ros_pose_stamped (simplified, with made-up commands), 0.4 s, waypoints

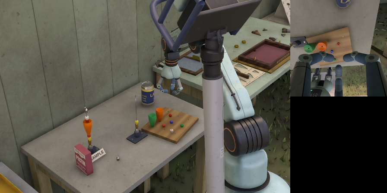R 549 -229 157, 0 0 -100, -49 -87 0, 26, tips 0 -21 132, 18 10 133, -18 11 133. Base. Camera -591 917 1119, 65 -56 -52, -66 -75 -2
pose: {position: {x: 0.5487, y: -0.2290, z: 0.1571}, orientation: {x: -0.967, y: 0.253, z: 0.002, w: 0.002}}
gripper: {position: 0.0259}
thumb: {thumb_x: 0.0000, thumb_y: -0.0211, thumb_z: 0.1324}
index: {index_x: 0.0183, index_y: 0.0104, index_z: 0.1329}
middle: {middle_x: -0.0179, middle_y: 0.0105, middle_z: 0.1327}
base: {forward: 0.0000, left: 0.0000, turn_left: 0.000}

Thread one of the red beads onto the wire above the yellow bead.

pose: {position: {x: 0.5472, y: -0.2277, z: 0.0183}, orientation: {x: -0.932, y: 0.362, z: -0.003, w: -0.001}}
gripper: {position: 0.0256}
thumb: {thumb_x: 0.0000, thumb_y: -0.0210, thumb_z: 0.1324}
index: {index_x: 0.0177, index_y: 0.0107, index_z: 0.1328}
middle: {middle_x: -0.0180, middle_y: 0.0107, middle_z: 0.1327}
